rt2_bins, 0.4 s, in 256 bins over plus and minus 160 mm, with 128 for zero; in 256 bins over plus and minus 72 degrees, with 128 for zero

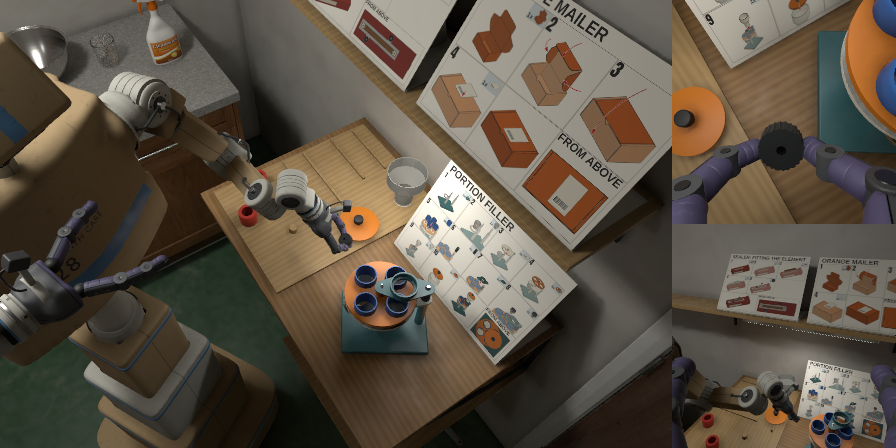R 284 -25 669, 18 98 -7, 98 -18 1, 126, tips 0 -74 146, 0 74 147. L 413 397 179, 41 25 -88, 51 -86 -1, 24, tips 0 19 145, 0 -21 146. Base. Camera 734 -254 1289, -27 51 -82, 89 46 0

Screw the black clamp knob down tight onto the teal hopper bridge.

0 128 128 128 128 128 128 0 128 128 128 128 128 128 174 107 174 131 123 136 237 128 128 128 128 128 128 128 128 128
